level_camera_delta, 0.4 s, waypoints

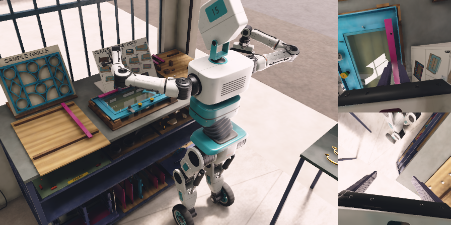R 521 957 1766, 0 100 0, -93 0 38, 127. L -280 1036 1568, 0 100 0, -65 0 76, 21. Base. Camera 1123, 3 61 79, 100 -4 0

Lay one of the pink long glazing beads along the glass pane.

R501500500500500500500 L500507501499500499479
